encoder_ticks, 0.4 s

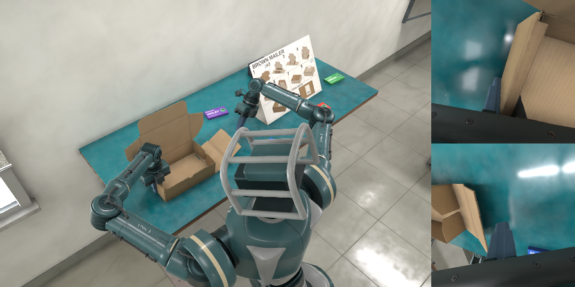R joints 94 60 -89 77 119 -89 11, 504 -322 79, -4 47 -88, 10 -87 -48, 0. L joints 103 27 -108 89 102 -79 59, 495 113 19, 0 1 -100, 0 -100 -1, 10. Torso joints 247. Base. Camera -300 463 1128, 54 -44 -71, -63 -78 0
3118,2731,1039,2919,3399,1033,2178,0,3220,2360,824,3066,3207,1144,2724,10,247,0,0,2048

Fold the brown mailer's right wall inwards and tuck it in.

3067,2721,1015,2989,3392,1148,2267,10,3211,2354,818,3062,3203,1151,2731,7,247,0,0,2048
